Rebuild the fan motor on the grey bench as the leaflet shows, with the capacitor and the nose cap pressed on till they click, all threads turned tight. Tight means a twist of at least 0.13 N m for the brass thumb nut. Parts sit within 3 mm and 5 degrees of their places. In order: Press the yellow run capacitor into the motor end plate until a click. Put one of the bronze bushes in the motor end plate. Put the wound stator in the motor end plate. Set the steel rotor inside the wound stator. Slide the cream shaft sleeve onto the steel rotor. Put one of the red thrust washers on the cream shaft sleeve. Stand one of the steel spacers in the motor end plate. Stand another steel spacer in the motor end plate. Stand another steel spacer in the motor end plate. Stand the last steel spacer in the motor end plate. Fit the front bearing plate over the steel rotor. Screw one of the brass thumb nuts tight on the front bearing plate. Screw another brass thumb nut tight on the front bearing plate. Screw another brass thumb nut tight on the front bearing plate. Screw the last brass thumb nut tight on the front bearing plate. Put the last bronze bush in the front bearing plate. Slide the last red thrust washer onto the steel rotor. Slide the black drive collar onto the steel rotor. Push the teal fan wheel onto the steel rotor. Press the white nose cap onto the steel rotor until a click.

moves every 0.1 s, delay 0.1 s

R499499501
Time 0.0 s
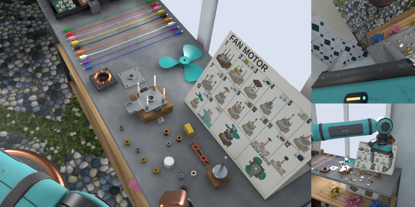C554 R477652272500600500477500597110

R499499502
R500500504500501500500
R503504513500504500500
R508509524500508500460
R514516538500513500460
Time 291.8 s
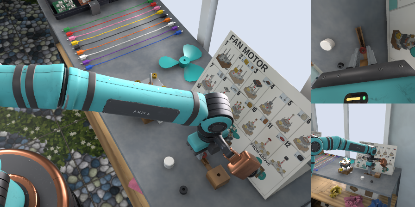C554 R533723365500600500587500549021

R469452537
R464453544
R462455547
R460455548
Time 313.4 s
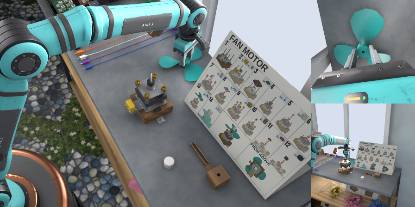C554 R526728464500600500438500421036

R500499499500500500490
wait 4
R499496499
R498493498
R497482496
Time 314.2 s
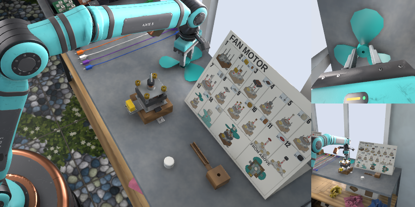C554 R526728464500600500438500421036

R494471491
R489458483
R483450474
R478446465
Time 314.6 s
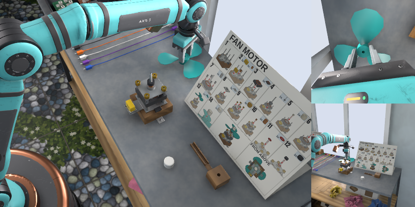C554 R524719461500600500438500421036

R474445459
R472447455
R471448453
R471448453
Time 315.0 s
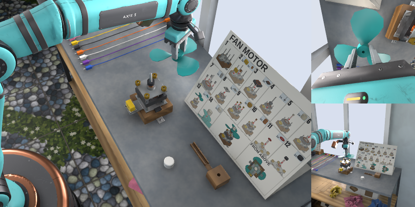C554 R515700447500600500438500421036

R471448453
R471449453
R470453452
R469465451
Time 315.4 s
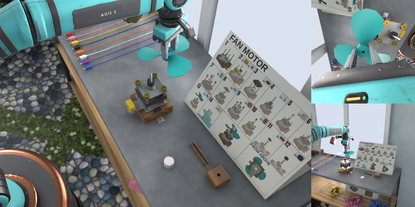C554 R507685434500600500438500421036

R469478451
R472493456
R476504462
R483507474
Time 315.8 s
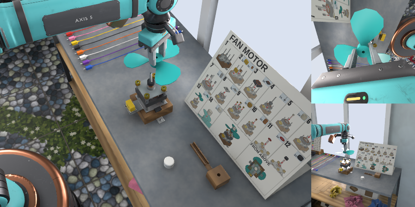C554 R498679419500600500438500421036

R490506484
R495502493
hold
hold
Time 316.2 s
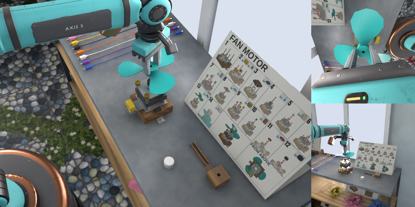C554 R494681413500600500438500421036

hold
R499501499
R499503499
R499504499
R499504500
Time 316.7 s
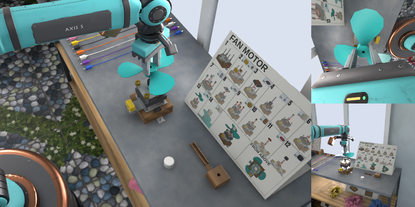C554 R494682413500600500438500421036

hold
R499501500
hold
hold
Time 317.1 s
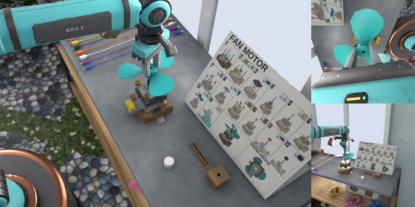C554 R494683413500600500438500421036

hold
R499504499
R499509499
R500517499
R500522499
R499520499
